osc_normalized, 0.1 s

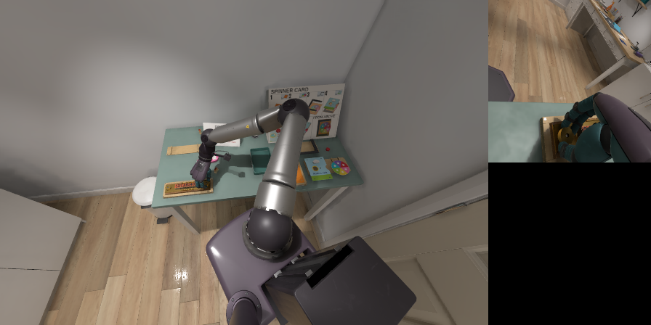R 426 65 43, 0 -1 -100, -48 88 -1, 17, tips 14 30 124, 24 62 125, 5 61 125, -10 43 56, -22 42 51. Base. Head -32 56. Camera 3 114 790, 47 -30 -83, -53 -85 0

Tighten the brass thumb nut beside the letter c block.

[0.002, 0.000, 0.001, 0.002, 0.005, -0.018, 0.91, -0.004, -0.041, 0.009, 0.003, 0.019, 0.003, 0.000, 0.024, 0.007, 0.000, 0.000, 0.000, 0.000, 0.000, 0.000, 0.000, 0.000, 0.000, 0.000, 0.000]
